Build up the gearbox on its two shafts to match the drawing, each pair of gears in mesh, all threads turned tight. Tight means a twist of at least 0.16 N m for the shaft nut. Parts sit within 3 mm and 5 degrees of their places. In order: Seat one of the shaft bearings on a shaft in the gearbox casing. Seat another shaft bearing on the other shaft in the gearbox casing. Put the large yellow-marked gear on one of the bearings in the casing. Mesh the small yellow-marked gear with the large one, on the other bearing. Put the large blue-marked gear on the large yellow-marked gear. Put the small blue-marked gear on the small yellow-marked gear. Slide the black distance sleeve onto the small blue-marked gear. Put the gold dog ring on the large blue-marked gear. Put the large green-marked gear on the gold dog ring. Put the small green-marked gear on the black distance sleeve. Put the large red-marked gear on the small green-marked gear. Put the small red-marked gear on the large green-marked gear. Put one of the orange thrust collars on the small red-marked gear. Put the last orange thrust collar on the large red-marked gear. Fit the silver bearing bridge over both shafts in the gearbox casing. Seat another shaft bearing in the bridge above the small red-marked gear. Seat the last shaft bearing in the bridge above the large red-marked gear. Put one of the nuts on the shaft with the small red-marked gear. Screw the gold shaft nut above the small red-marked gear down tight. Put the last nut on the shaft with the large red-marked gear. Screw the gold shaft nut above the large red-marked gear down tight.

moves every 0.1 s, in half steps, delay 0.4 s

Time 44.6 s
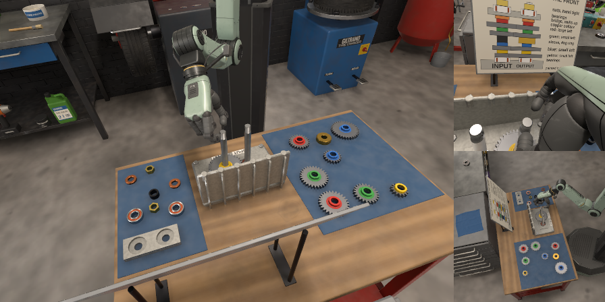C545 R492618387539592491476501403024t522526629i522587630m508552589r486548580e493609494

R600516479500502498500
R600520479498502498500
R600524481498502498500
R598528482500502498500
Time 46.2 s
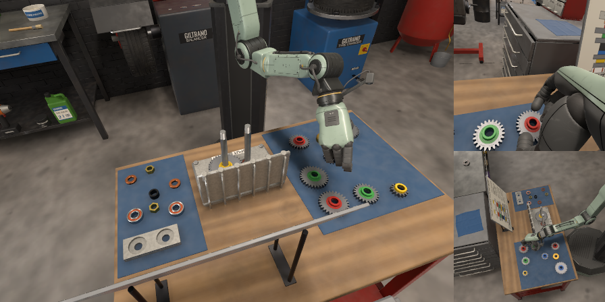C545 R578637372539592489470502405024t522526629i522587630m508552590r486548580e515604478

R582540491
R568532492500502500500
R548522496
R522512498
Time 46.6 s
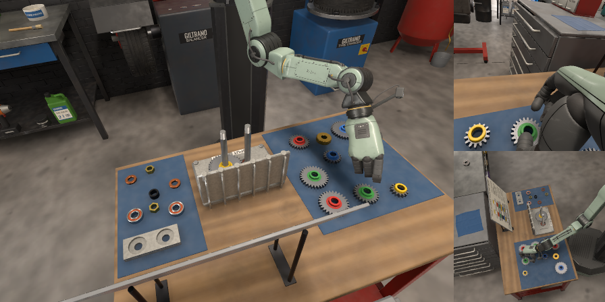C545 R602648369539591488468501405024t522526629i522587630m508552590r486548580e530596470

hold
R498500498
hold
R500502500
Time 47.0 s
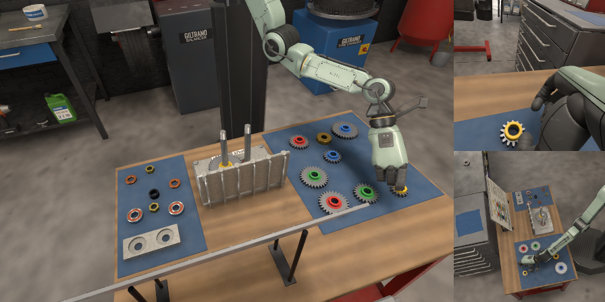C545 R616654368538592488468501405024t522526629i522587630m508552590r486548580e539590465

R507512496
R517524492
R518532490500502498500
R517538492
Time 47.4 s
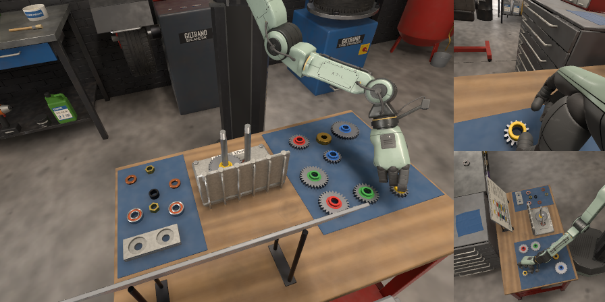C545 R616654368539591488467501405024t522526629i522587630m508552590r486548580e539590465

R510532498
R504522501
R498512502
R500502500
